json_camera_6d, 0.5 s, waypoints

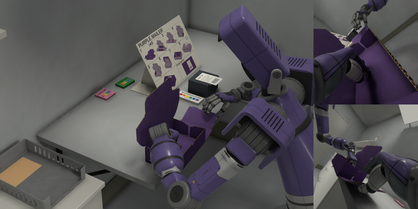R 240 43 2155, -66 75 -1, -52 -47 -71, 43, tips 15 17 125, 21 76 125, 4 76 125, -13 76 122. L 58 190 2021, -6 72 69, -42 61 -67, 0, tips 11 -43 122, 22 -46 124, 3 -53 125, -13 -51 122. Base. Camera 1273, 0 -84 -54
{"right": {"position": [0.240, 0.043, 2.155], "rotation": [0.540, 0.461, -0.704, -0.523, -0.472, -0.710], "gripper": 0.043, "thumb": [0.015, 0.017, 0.125], "index": [0.021, 0.076, 0.125], "middle": [0.004, 0.076, 0.125], "ring": [-0.013, 0.076, 0.122]}, "left": {"position": [0.058, 0.190, 2.021], "rotation": [0.905, 0.333, -0.264, -0.421, 0.611, -0.671], "gripper": 0.000, "thumb": [0.011, -0.043, 0.122], "index": [0.022, -0.046, 0.124], "middle": [0.003, -0.053, 0.125], "ring": [-0.013, -0.051, 0.122]}, "base": [0.000, 0.000, 0.000]}

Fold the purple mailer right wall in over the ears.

{"right": {"position": [0.185, 0.020, 2.065], "rotation": [0.665, 0.408, -0.625, -0.499, -0.380, -0.779], "gripper": 0.041, "thumb": [0.015, 0.020, 0.125], "index": [0.021, 0.075, 0.125], "middle": [0.004, 0.075, 0.125], "ring": [-0.013, 0.077, 0.122]}, "left": {"position": [0.060, 0.204, 2.026], "rotation": [0.904, 0.330, -0.272, -0.424, 0.598, -0.680], "gripper": 0.000, "thumb": [0.012, -0.044, 0.121], "index": [0.024, -0.051, 0.126], "middle": [0.004, -0.051, 0.125], "ring": [-0.013, -0.051, 0.122]}, "base": [0.000, 0.000, 0.000]}
